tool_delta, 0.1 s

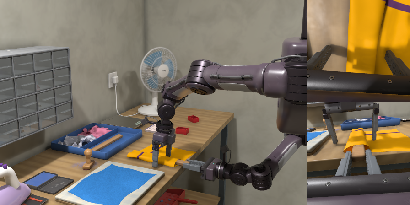R 131 576 1307, -89 0 46, 46 0 89, 27. L 29 567 1345, -8 100 4, 46 0 89, 110. Base. Camera 1405, 0 24 97, 100 1 0

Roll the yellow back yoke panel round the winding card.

R500504500500500500494 L500501500500500499500 B500500500
